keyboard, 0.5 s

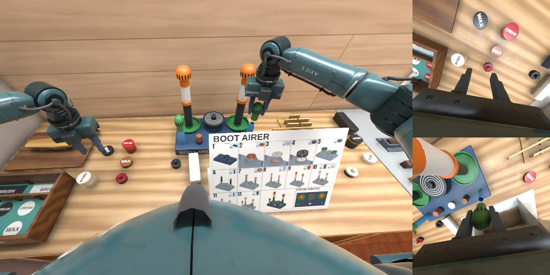R 183 388 462, -1 100 0, 99 1 -14, 35. L -386 442 330, -1 100 0, 97 1 25, 42. Base. Head -3 49. Camera 615, 0 76 65, 100 0 0

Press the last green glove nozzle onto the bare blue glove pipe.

R> a1 f7 w1 e1 x5
